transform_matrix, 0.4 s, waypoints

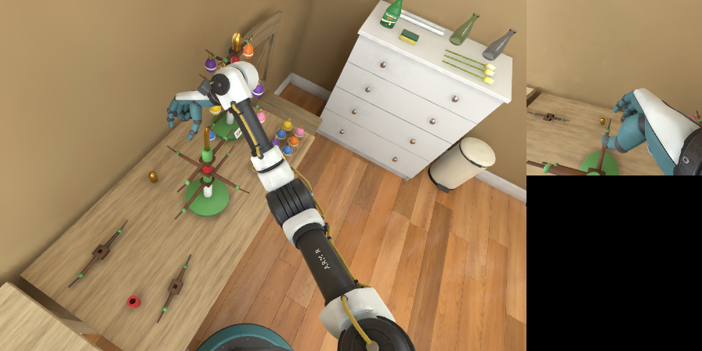R 596 -461 299, 2 49 -87, 100 -9 -3, 32, tips 15 14 125, 15 80 125, 6 43 74, -10 41 66, -22 39 59. Base. Camera 240 -88 904, 14 -52 -84, -86 -49 16
matrix: 0.090 0.996 0.021 0.596 0.864 -0.088 0.495 -0.461 0.495 -0.027 -0.869 0.299; gripper: 0.032; thumb: 0.015 0.014 0.125; index: 0.015 0.080 0.125; middle: 0.006 0.043 0.074; ring: -0.010 0.041 0.066; little: -0.022 0.039 0.059
base: 0.000 0.000 0.000

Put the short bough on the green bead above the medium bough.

matrix: -0.070 0.982 -0.175 0.652 0.928 0.128 0.350 -0.334 0.366 -0.139 -0.920 0.234; gripper: 0.033; ring: -0.010 0.040 0.066; little: -0.021 0.039 0.060
